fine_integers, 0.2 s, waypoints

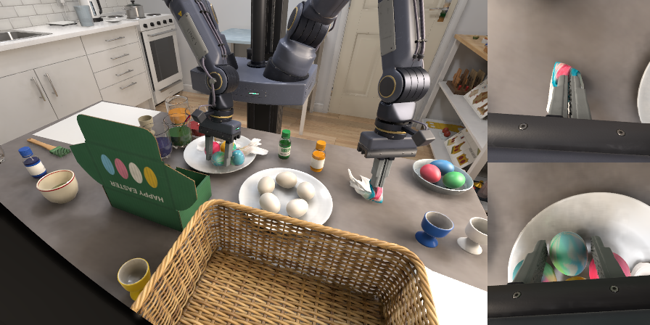R 464 55 31, 20 -3 -98, -13 -99 0, 52. L 443 477 61, 15 7 -99, 42 -91 0, 2. Base. Camera 988 353 454, -75 -31 -59, -38 93 -1
46413,5511,3142,31015,-2007,3229,5226,44275,47749,6082,-30249,-6619,-2581,204,0,0,0

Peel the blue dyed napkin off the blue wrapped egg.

46227,5549,3124,31011,-1979,3206,4926,44299,47741,6071,-30253,-6626,-2574,4204,9,-3,-1
